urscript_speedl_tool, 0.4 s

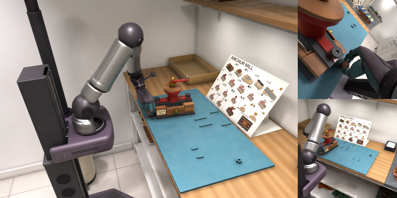R -36 696 1038, 0 100 0, 50 0 -86, 24, tips 15 27 124, 24 67 125, 6 66 125, -10 40 58, -21 39 53. Base. Camera 748, -3 51 86, 100 5 0

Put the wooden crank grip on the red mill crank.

speedl(in_tool([0.002, 0.000, -0.154, 0.00, 0.00, 0.00]), a=5)
rq_move(229)
set_thumb([0.000, 0.000, 0.000])
set_index([0.000, 0.000, 0.000])
set_middle([0.000, 0.000, 0.000])
set_ring([-0.002, 0.003, -0.005])
set_little([-0.002, 0.005, -0.004])
set_base([0.000, 0.000, 0.000])
